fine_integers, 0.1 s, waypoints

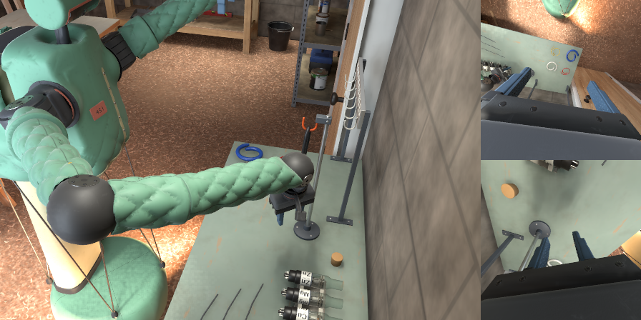R 797 -220 150, 0 20 -98, -84 -53 -11, 45. L 529 122 615, 0 0 -100, 0 100 0, 110. Camera 807 -1050 973, -15 78 -61, 98 21 3
79726,-22034,15006,-25999,14106,1403,4513,52939,12200,61466,14,-31395,-30,11000

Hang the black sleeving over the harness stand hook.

76170,-23732,18939,-26071,14127,1359,4514,52936,12165,61471,14,-31406,-19,11000
